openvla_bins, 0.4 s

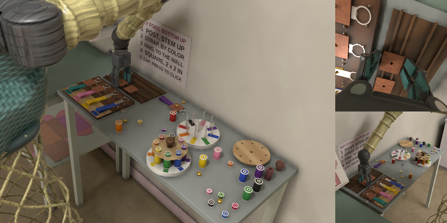R -230 -157 1730, -7 82 56, 72 -35 60, 65. Base. Camera 905, 7 -82 -57

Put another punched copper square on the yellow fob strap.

128 128 129 128 128 128 118 128 128 128
